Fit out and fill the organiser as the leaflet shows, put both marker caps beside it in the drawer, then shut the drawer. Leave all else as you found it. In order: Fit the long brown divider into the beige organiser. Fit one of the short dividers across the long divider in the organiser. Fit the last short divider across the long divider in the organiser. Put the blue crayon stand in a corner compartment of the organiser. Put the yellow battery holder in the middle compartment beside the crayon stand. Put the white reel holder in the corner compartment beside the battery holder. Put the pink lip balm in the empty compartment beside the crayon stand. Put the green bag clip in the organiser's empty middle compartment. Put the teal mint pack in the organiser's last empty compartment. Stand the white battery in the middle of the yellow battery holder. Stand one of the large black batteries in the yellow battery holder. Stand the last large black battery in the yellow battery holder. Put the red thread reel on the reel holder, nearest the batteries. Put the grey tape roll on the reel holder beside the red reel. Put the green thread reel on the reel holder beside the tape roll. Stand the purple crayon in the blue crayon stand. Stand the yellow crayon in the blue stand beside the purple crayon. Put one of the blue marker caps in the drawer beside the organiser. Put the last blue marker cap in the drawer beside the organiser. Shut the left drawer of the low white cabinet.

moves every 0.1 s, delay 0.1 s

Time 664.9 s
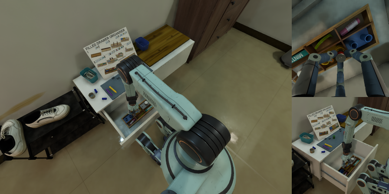C562 R473745342498599489405502531021t500482646i517510646m484509646e484598335

R500506500
R500505500
R499504500
R500504500
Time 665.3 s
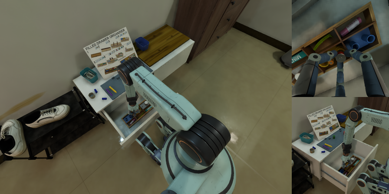C562 R473748341498599489405502531021t500482646i517510646m484509646e484600335

hold
hold
hold
R500501500
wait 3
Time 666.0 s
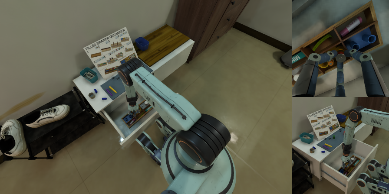C562 R473749342498599489405502531022t500482646i517510646m484509646e484601335

hold
Rt500506497i494496497m506496497
R500500500t500501500i499499500m501499500
Rt500498500i501501500m498501500
Rt500497500i502501500m498501500
hold
Rt500499500
Rt500499500
Rt500499500
R500499500t500494500i504503500m495503500
R500492500
R500483500
